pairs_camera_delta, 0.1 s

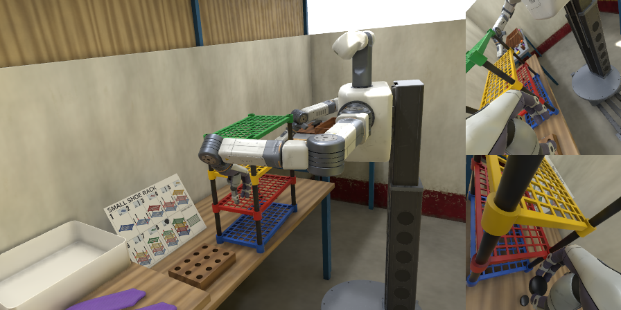R 261 13 1860, 10 95 30, -96 17 -23, 25, tips 15 25 125, 24 66 126, 6 65 125, -10 40 59, -21 40 53. L 27 138 1185, 9 95 30, -52 31 -79, 34, tips 15 -22 124, 24 -71 125, 6 -71 125, -10 -41 66, -21 -39 59. Base. Camera 848, -10 -95 -30

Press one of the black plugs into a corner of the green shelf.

R: position x=-6 y=-59 z=-19 rotation rx=-0.1 ry=+0.0 rz=-0.1 grip=-15 thumb thumb_x=+2 thumb_y=+17 thumb_z=-4 index index_x=-2 index_y=-11 index_z=-3 middle middle_x=+0 middle_y=-8 middle_z=-3 ring ring_x=+0 ring_y=+1 ring_z=-2 little little_x=+0 little_y=+1 little_z=-1 | L: position x=+0 y=+0 z=+0 thumb thumb_x=+0 thumb_y=+0 thumb_z=+0 middle middle_x=+0 middle_y=-1 middle_z=+0 ring ring_x=+0 ring_y=+0 ring_z=+0 little little_x=+0 little_y=+0 little_z=+0 | base forward=+0 left=+0 turn_left=+0.0
